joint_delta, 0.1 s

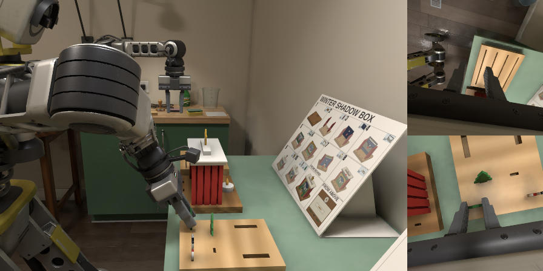R joints 106 36 -125 128 -128 68 -73, 421 -140 42, 50 -4 -87, -7 -100 0, 25. L joints 130 64 -122 104 -73 91 -59, 414 336 190, 0 0 -100, 100 -6 0, 34. Torso joints 369. Base. Camera 359 -724 409, 14 95 -29, 99 -14 2

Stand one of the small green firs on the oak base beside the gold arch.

R515504507506519504491475 L500501500501500500500500
